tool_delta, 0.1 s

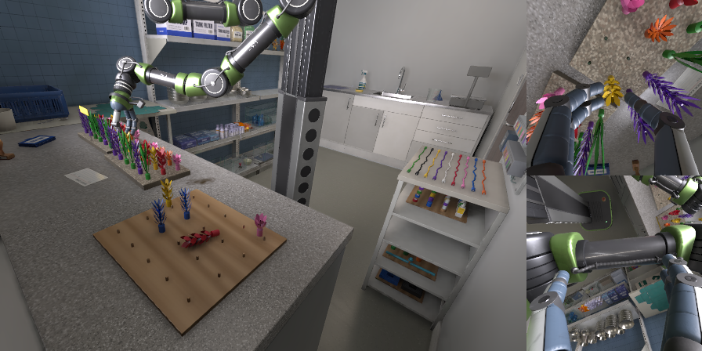R -244 -226 1256, 0 100 0, -91 0 -42, 126, tips 0 -75 146, 12 74 147, -12 74 147. L -519 310 933, -4 100 -5, -14 -5 -99, 28, tips 0 23 145, 12 -23 147, -12 -21 147. Base. Camera 1324, 3 45 89, 100 -6 0

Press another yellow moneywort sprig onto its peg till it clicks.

R500500500500500500500 L499501481502501500490t500495500i500506499m500506500 B500500500
